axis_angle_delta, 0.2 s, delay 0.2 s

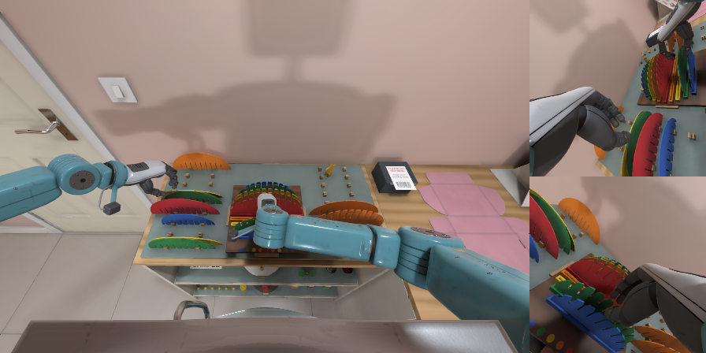R 402 -3 133, 7 -2 -100, 100 0 7, 18, tips 15 30 124, 21 63 125, 4 64 126. L 455 283 214, 10 -9 -99, -75 65 -14, 19, tips 15 -29 124, 21 -64 125, 4 -64 126. Base. Head 0 52. Camera 100 0 726, 61 0 -79, 0 -100 0

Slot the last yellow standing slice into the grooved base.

right position: -0.8 -5.2 3.3; rotation: 0.20 -0.98 0.02 3.0; gripper: 1.8; thumb: 0.0 0.0 0.0; index: 0.0 0.1 0.0; middle: 0.0 0.0 0.0
left position: 0.0 0.0 0.0; thumb: 0.0 0.0 0.0; index: 0.0 0.0 0.0; middle: 0.0 0.0 0.0
head: -0.1 -0.1
